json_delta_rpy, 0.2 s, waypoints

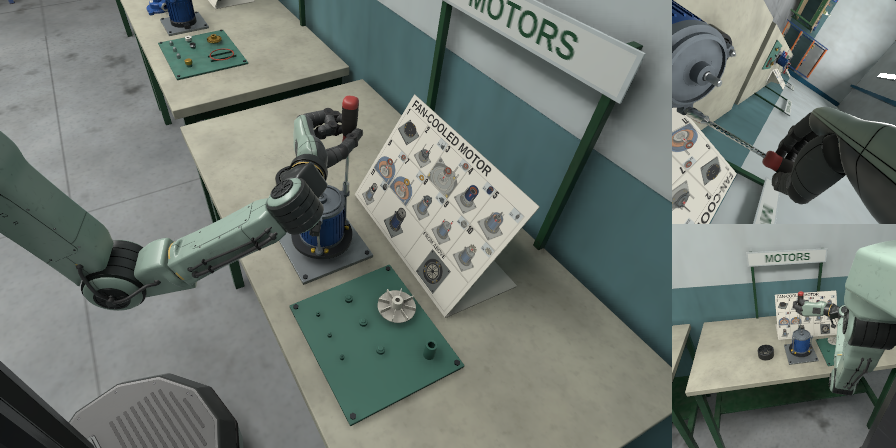R 679 -153 302, 100 -1 -7, 1 100 6, 19, tips 18 37 148, 29 74 149, 8 78 150, -13 52 68. Base. Camera 149 -704 835, 46 51 -72, 74 -67 0

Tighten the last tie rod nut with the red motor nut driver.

{"arm": {"position": {"x": -0.1, "y": 0.3, "z": -1.5}, "rotation": {"roll": -0.1, "pitch": 0.7, "yaw": -8.5}, "grip": 0.04, "thumb": {"thumb_x": 6.2, "thumb_y": 35.6, "thumb_z": -14.7}, "index": {"index_x": -1.8, "index_y": -18.5, "index_z": -6.7}, "middle": {"middle_x": -1.1, "middle_y": -22.0, "middle_z": -10.0}, "ring": {"ring_x": 0.0, "ring_y": 0.1, "ring_z": 0.0}}, "base": {"forward": -0.4, "left": 0.0, "turn_left": 0.0}}
